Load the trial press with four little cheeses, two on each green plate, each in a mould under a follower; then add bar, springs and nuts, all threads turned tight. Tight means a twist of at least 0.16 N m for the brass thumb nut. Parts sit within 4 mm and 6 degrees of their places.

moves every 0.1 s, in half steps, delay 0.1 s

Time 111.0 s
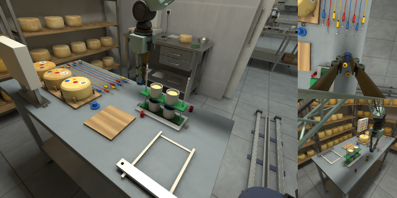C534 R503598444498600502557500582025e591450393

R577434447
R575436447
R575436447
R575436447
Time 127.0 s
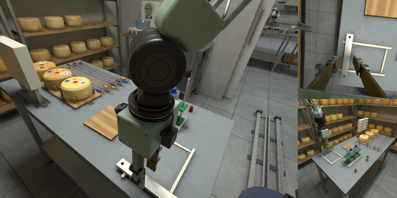C534 R508609308500600501557499582050e585435314

hold
hold
hold
hold
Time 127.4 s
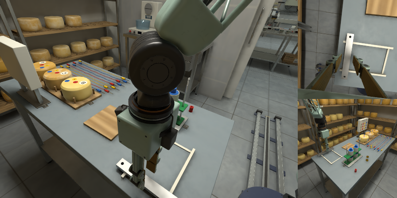C534 R508610308500600500557500582050e584435314

R498504501
R498510501
R500518500
R500522500
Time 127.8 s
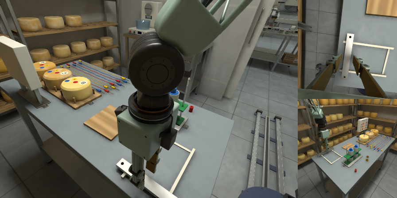C534 R508610308500600500557500582050e584436314

R500524500
R500524500
R500518500
R500510500
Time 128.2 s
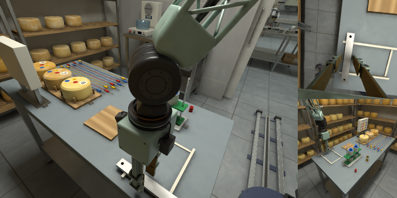C534 R508615308500600500557500582050e582438314

R500504500
hold
hold
R500498500500498500473
